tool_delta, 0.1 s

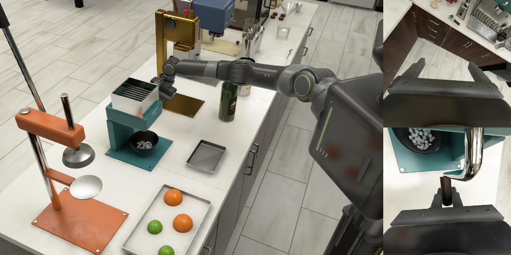R -132 958 1265, -37 93 -7, -87 -31 39, 21. L 344 496 -31, -27 74 -61, -96 -25 12, 110. Camera 1972, 2 65 76, 100 -3 0

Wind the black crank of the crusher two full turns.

R500500499500500500535 L500500500
